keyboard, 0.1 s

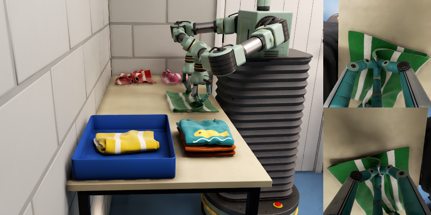R 155 465 1722, 0 100 0, 77 0 -64, 6, tips 0 -5 146, 11 8 145, -11 9 143. L 183 465 1512, 1 100 1, -64 1 -77, 1, tips 0 11 143, 6 -4 141, -6 -4 142. Base. Camera 506, 0 31 95, 100 -1 0

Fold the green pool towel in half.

R> a1 z31 L> z26
